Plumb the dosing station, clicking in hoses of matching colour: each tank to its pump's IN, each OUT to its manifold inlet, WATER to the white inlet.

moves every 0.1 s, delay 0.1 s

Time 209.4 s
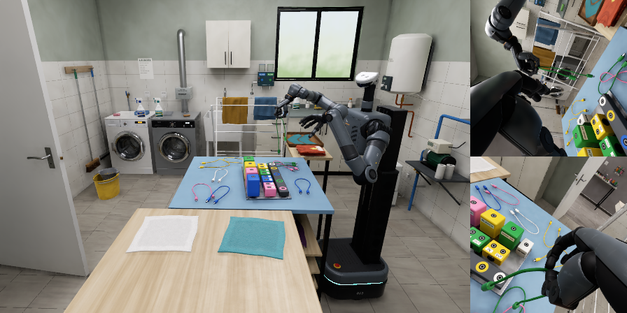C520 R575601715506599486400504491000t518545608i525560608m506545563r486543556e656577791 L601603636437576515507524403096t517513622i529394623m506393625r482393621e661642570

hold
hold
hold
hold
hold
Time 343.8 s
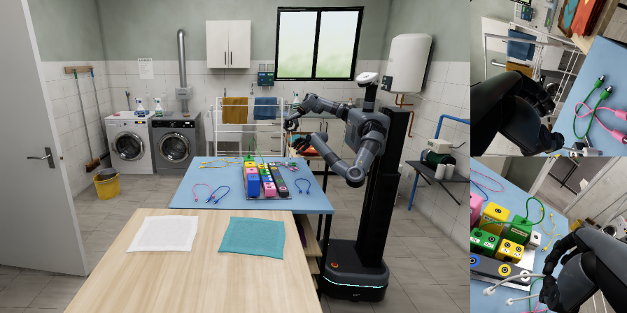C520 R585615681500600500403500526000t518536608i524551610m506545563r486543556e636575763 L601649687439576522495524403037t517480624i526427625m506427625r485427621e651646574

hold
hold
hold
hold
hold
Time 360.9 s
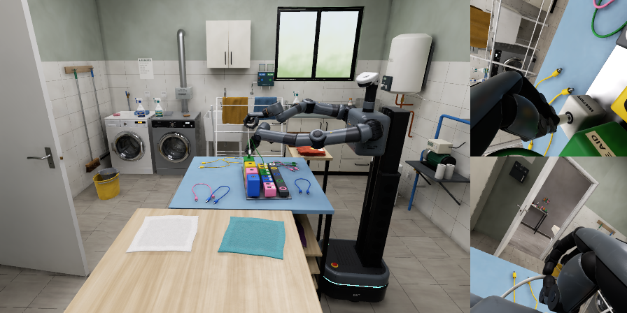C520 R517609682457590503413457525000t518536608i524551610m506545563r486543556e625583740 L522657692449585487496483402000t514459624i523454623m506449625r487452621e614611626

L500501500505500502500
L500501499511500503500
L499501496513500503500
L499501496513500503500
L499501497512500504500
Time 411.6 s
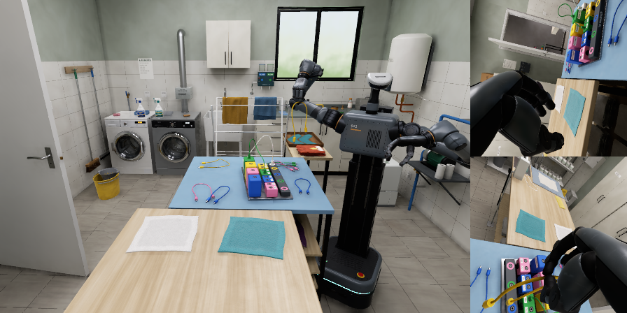C520 R591562648500600500447500415000t516537609i524550609m506545563r486543556e605576735 L670608529449576461579524444036t517480624i526427625m506427625r485427621e782617562

B500500497
B499500490
B499500479
B499500467
R500500502 B498500457
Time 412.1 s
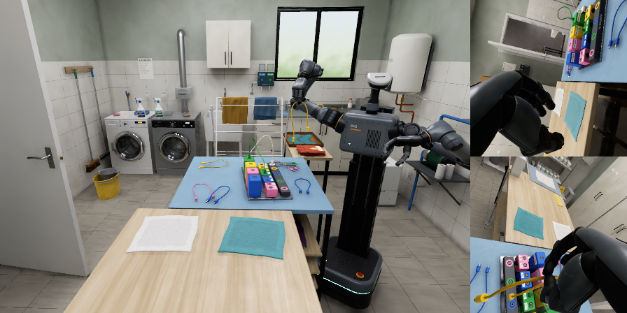C520 R591562652500600500444500417000t516537609i524550609m506545563r486543556e607576738 L665608530447576463577524440036t517480624i526427625m506427625r485427621e779617560

R499500502 L498500501 B497500448
B497500441
B496500434
L500500501 B496500429
R501500501 B496500424
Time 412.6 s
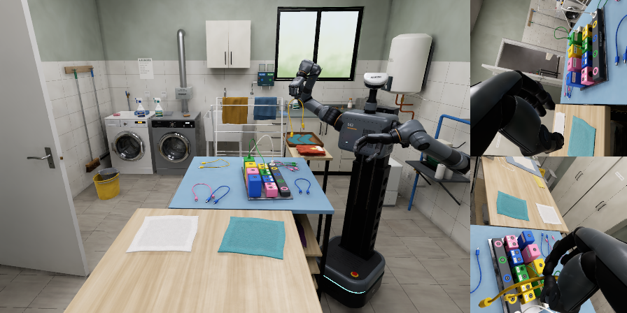C520 R591562676500600500429500429000t516537609i524550609m506545563r486543556e624576757 L641608542441576473564524427036t517480624i526427625m506427625r485427621e757617549

B496500422
B496500420
L500499500 B496500420
L500499500 B495500422
B495500426
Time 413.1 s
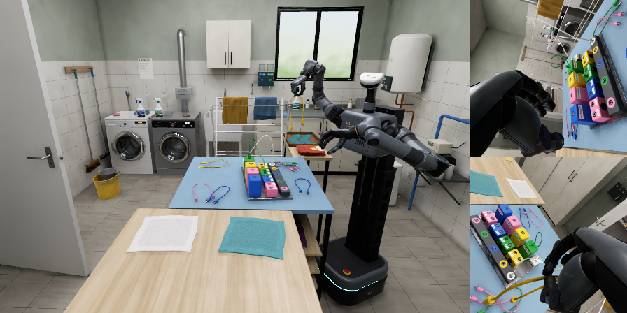C520 R601562714500600500411500455000t516537609i524550609m506545563r486543556e656576779 L606608571436576493538524410036t517480624i526427625m506427625r485427621e722617540

B496500431
B497500437
B497500445
R499500499 L500501499 B497500453
B498500463
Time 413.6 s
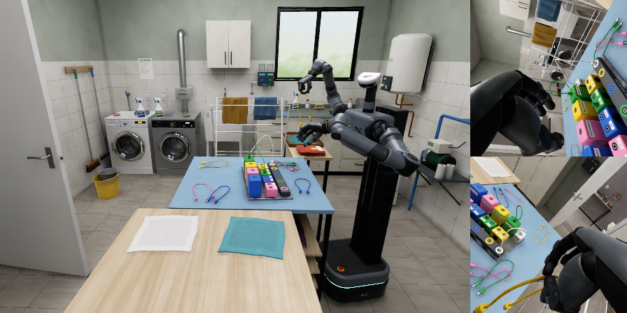C520 R617562739500600500402500478000t516537609i524550609m506545563r486543556e687576789 L587608599436576509515524404036t517480624i526427625m506427625r485427621e691617542

L501500499 B499500473
B499500484
R498500498 L500500498
hold
hold
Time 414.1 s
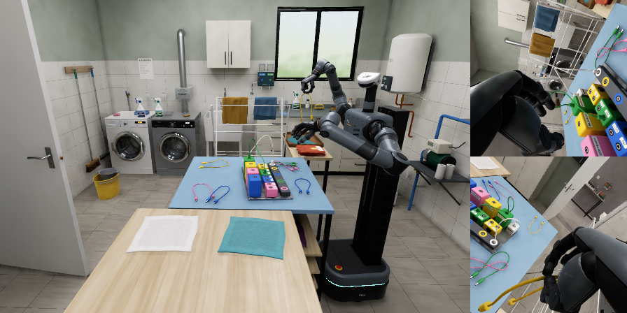C520 R623562746500600500401500485000t516537609i524550609m506545563r486543556e699576791 L583608609437576513508524403036t517480624i526427625m506427625r485427621e680617544

hold
hold
hold
hold
hold
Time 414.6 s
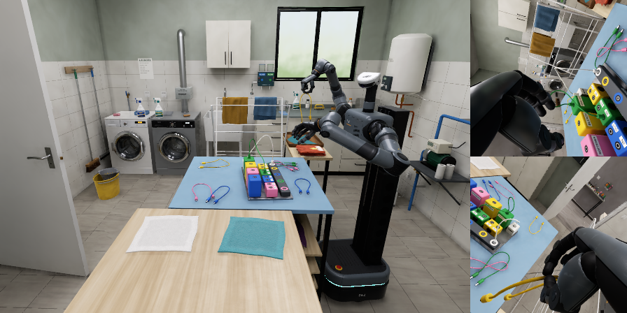C520 R622562746500600500401500485000t516537609i524550609m506545563r486543556e698576791 L584608608437576513508524403036t517480624i526427625m506427625r485427621e681617544

hold
R500500498
R499500496
R497501491
R495501487
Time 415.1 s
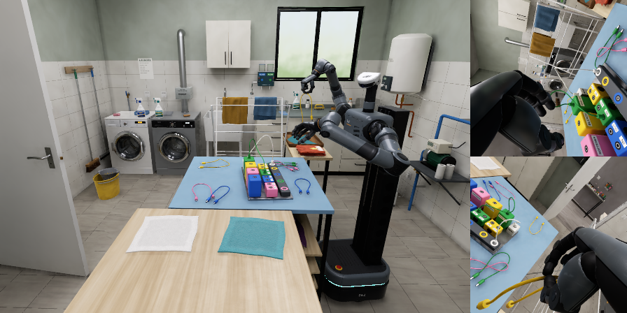C520 R622562744500600500401500485000t516537609i524550609m506545563r486543556e698576791 L584608608437576513508524403036t517480624i526427625m506427625r485427621e681617544

R494501482
R493502478 L500501500i500499500m500499500r500499500
R491503473 L502504505
R489503469 L505509512t500501500i500498500m500498500r500498500
R488503464 L509517522500499500500i500499500m500499500r500499500
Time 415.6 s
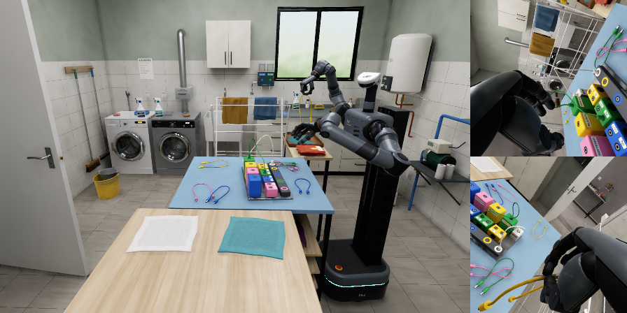C520 R619563734500600500401500485000t516537609i524550609m506545563r486543556e691572791 L584609609437576513508524403037t517480624i526426625m506426625r485426621e681617544

R486504459 L512524531t500502500i500498500m500498500r500498500
R485505455 L514528536500499500500i500499500m500499500r500499500
R484505451t502511494i499491494 L515529538500498500500t500502500i500498500m500498500r500498500
R483505450t502512493i499490492e455482482 L515530539e498505502
R483505450t503514492i499488491 L515530539501499500500t500502500i500498500m500498500r500498500e495508503
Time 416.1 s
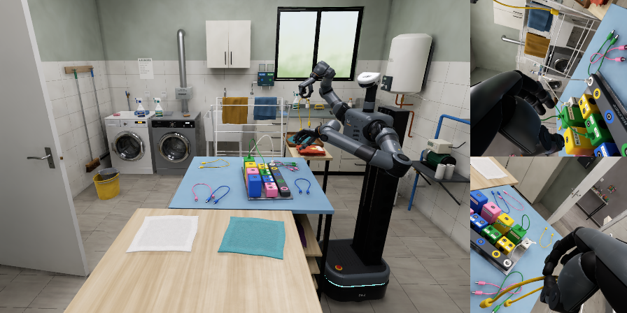C520 R610566708501600501401501485000t516538609i524550609m506545563r486543556e670564786 L591623627436576511511523403042t516482624i526424625m506424625r485424621e684618544

R483504450499500501500t503515491i499487490 L515530539501499500500i500499500m500499500e491507504
R483505450t503517490i499486489 L516529538e488509506
R484505451i499485489 L515528535e488515508
R484506452499500500500 L514528531500499499500
R485507455 L513527526
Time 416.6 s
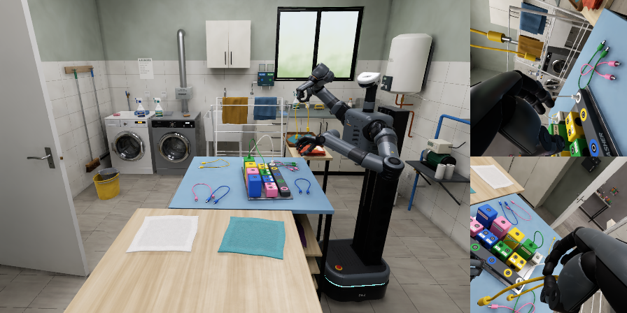C520 R601569681500600501401500486000t516538609i524550609m506545563r486543556e647555770 L599639648436576510513524404044t516483624i526423625m506422625r485422621e678623547

R486509458 L512524521
R487511462 L510518515
R489514465e484497473 L507511510
R490518470e487499478 L504506505
R491521474e488502482 L501502501
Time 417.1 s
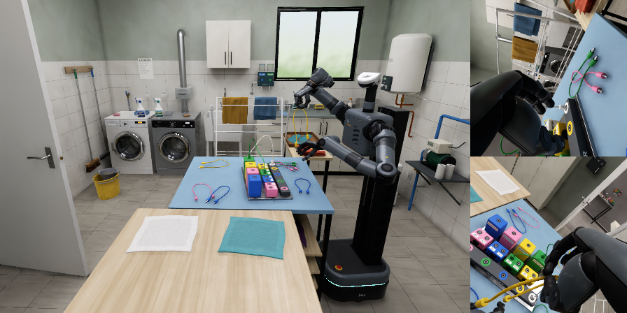C520 R595576659500600501401500486000t516538609i524550610m506545563r486543556e633552752 L604649657436576510514524404044t516483624i526423625m506422625r485422621e676632552

R493525479
R495528483t503514493i499489492
R496531488t502509495i499492495
R497533492
R498535495
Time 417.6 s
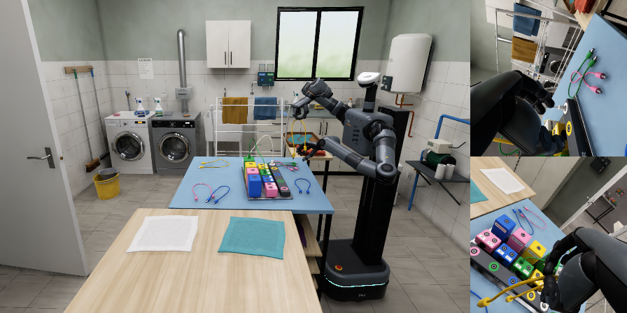C520 R591591649500600501401500486000t516538609i524550610m506545563r486543556e627555744 L604649656436576510514524404044t516483624i526423625m506422625r485422621e676633552

R499535497
R500533499e496509502
R500529499499500500500
R500525500
R501523500
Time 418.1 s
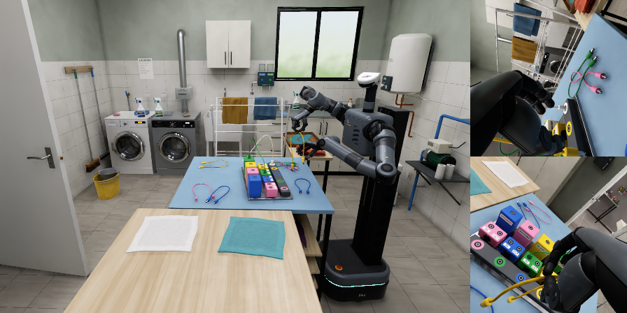C520 R591609648500600500401500486000t516538609i524550610m506545563r486543556e624561744 L604649657436576510514524404044t516484624i526423625m506422625r485422621e676633552

R501519501
R500515500
R500511500
R500508500
R500504500
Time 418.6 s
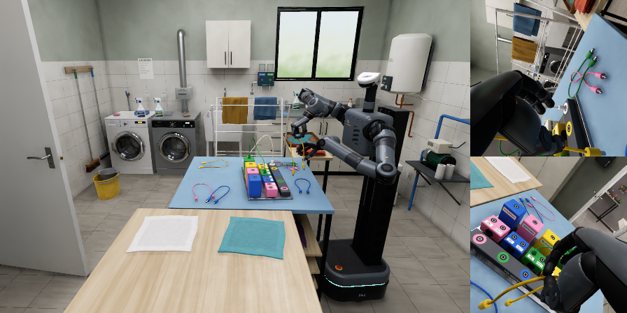C520 R591617648500600500401500486000t516538609i524550610m506545563r486543556e622566745 L604649657436576510514524404044t516484624i526423625m506422625r485422621e676633552

hold
hold
hold
hold
hold
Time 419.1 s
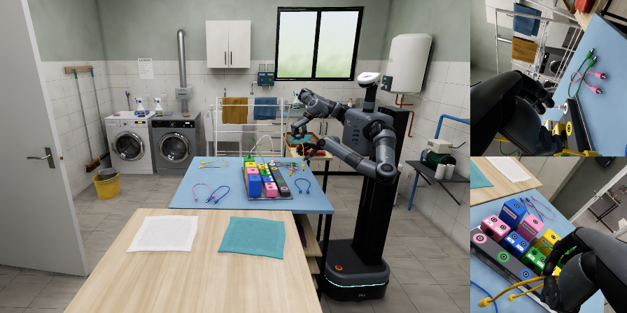C520 R591618648500600500401500486000t516538609i524550610m506545563r486543556e621566745 L604649657436576510514524404044t516484624i526423625m506422625r485422621e676633552

hold
hold
hold
hold
hold
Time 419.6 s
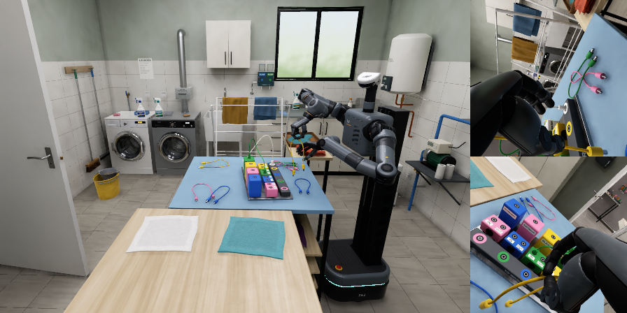C520 R591618648500600500401500486000t516538609i524550610m506545563r486543556e621566745 L604649657436576510514524404044t516484624i526423625m506422625r485422621e676633552

hold
hold
hold
hold
hold
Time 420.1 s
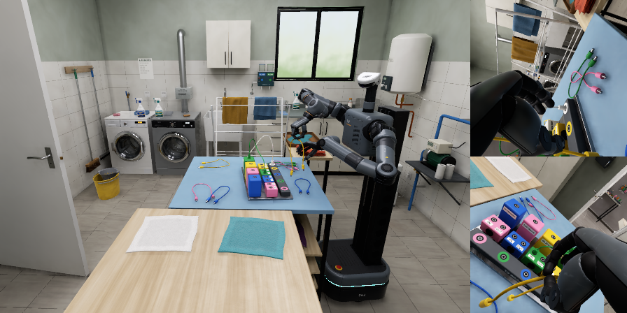C520 R591618648500600500401500486000t516538609i524550610m506545563r486543556e621566745 L604649657436576510514524404044t516484624i526423625m506422625r485422621e676633552

hold
hold
hold
hold
hold
